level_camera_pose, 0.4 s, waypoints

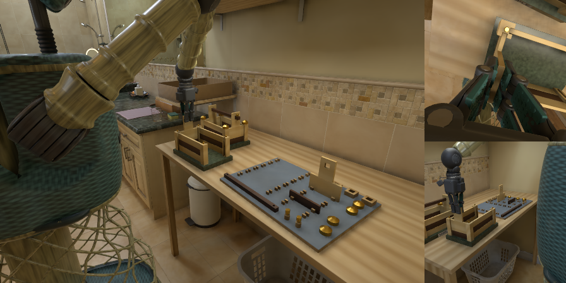R -129 316 1142, 0 100 0, 62 0 -79, 7. Base. Camera 491, -1 36 93, 100 3 0
R468579536500600500562500421007 B500500500

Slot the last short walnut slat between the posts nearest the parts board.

R468579536500600500562500421030
